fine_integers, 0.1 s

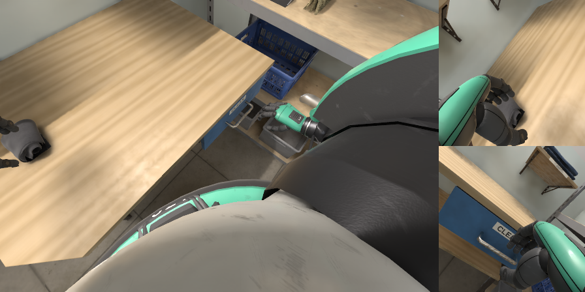R 276 -363 770, 47 17 -87, 80 32 50, 33, tips 15 23 124, 21 71 126, 4 71 125, -12 73 122, -27 76 109. L 424 265 954, 14 -3 -99, -98 16 -15, 62, tips 15 -9 125, 21 -86 126, 4 -86 126, -13 -86 122, -28 -88 109. Base. Head -30 62. Camera 97 -32 1295, 31 -23 -92, -50 -87 5
27606,-36257,77039,15614,22935,6053,3326,1532,2282,12417,2116,7145,12570,403,7073,12518,-1220,7318,12185,-2735,7560,10914,42425,26488,95388,-19706,23195,-1710,6200,1511,-866,12474,2116,-8565,12563,365,-8568,12551,-1277,-8606,12172,-2756,-8815,10895,0,0,0,-5232,10819

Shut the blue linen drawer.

26292,-36700,77385,15615,22951,6084,5552,1533,1011,12415,2116,8381,12569,404,8361,12517,-1220,8550,12186,-2735,8552,10916,42436,26480,95405,-19708,23193,-1710,6233,1521,-922,12473,2113,-8585,12562,369,-8587,12554,-1274,-8626,12172,-2749,-8786,10912,3,-8,-1,-5211,10792
